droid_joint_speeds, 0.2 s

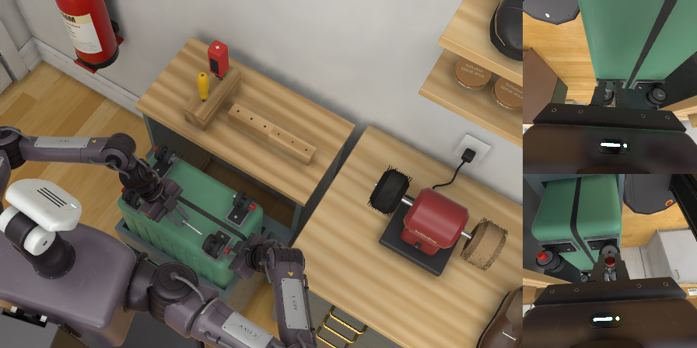R joints 68 111 -98 133 -42 19 35, 284 -279 858, 16 59 -79, -96 27 0, 17. L joints 60 22 -80 106 -64 -12 53, 339 -120 843, -13 -55 -82, 95 -30 6, 17. Torso joints 690. Base. Camera -173 -445 2448, 40 9 -91, 28 -96 3

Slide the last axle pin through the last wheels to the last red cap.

[0.00, 0.00, 0.00, 0.00, 0.00, 0.00, 0.00, 1.00, -0.16, 0.05, -0.04, -0.03, 0.08, 0.02, 0.04, 1.00, 0.000, 0.000, 0.000, 0.00]
